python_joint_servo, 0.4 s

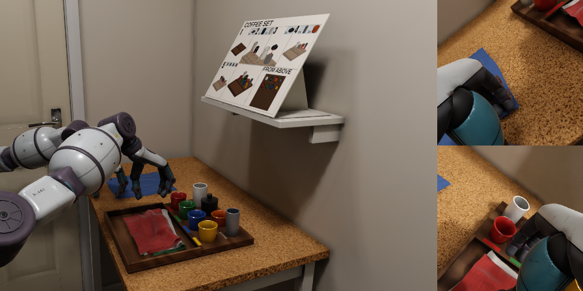R joints 37 43 -33 117 27 -81 43, 636 -229 112, -3 1 -100, 100 -2 -3, 56, tips 22 20 153, 30 96 155, 6 96 154. L joints 28 20 -34 114 12 -83 26, 578 40 24, -8 1 -100, -97 24 8, 56, tips 21 -20 153, 30 -96 155, 5 -97 155. Torso joints 537. Base. Camera 190 -1264 570, 55 80 -26, 83 -56 4
right.servo_j([0.641, 0.757, -0.569, 2.044, 0.466, -1.417, 0.756])
right.gripper.move(0.056)
right.move_thumb(0.022, 0.020, 0.153)
right.move_index(0.030, 0.096, 0.155)
right.move_middle(0.006, 0.096, 0.154)
left.servo_j([0.482, 0.350, -0.593, 1.993, 0.213, -1.456, 0.462])
left.gripper.move(0.056)
left.move_thumb(0.021, -0.020, 0.153)
left.move_index(0.030, -0.096, 0.155)
left.move_middle(0.005, -0.097, 0.155)
torso.move(0.537)
base.move(0.000, 0.000, 0.000)

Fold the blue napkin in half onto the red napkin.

right.servo_j([0.656, 0.721, -0.586, 2.044, 0.428, -1.439, 0.776])
right.move_thumb(0.022, 0.019, 0.153)
right.move_index(0.030, 0.095, 0.154)
left.servo_j([0.464, 0.339, -0.614, 2.018, 0.194, -1.481, 0.476])
left.move_middle(0.006, -0.096, 0.155)
